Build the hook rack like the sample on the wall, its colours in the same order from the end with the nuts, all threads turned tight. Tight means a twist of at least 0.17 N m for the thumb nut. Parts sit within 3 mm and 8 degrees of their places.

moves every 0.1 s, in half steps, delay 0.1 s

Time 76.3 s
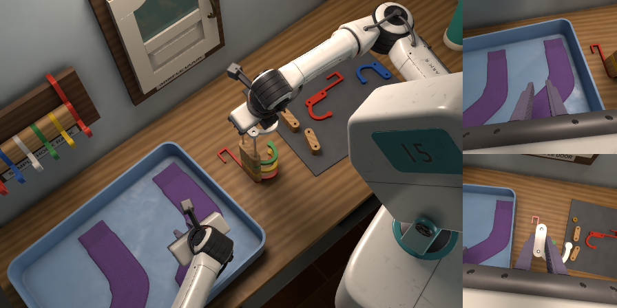C562 R488769413479594528579500562023e565715437 L448798361464582545578500563027e453725260

R500522500
R500546500
R500564500
R502574499
R500576500
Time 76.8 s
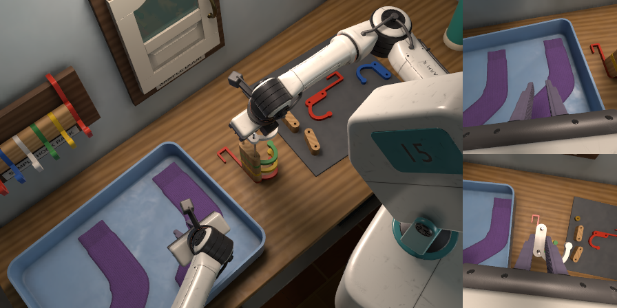C562 R489778413479594528579500562023e565720437 L448798361464582545578500563027e453725260

R500570500e503528503
R499552498e501516502
R500536500
R500524500
R500518500499500498516
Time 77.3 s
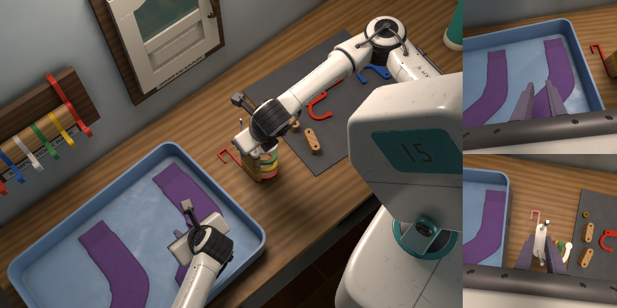C562 R489794413479594528579500562023e564727438 L448798361464582545578500563027e453725260

R502510499
hold
R500500500
hold
hold
hold
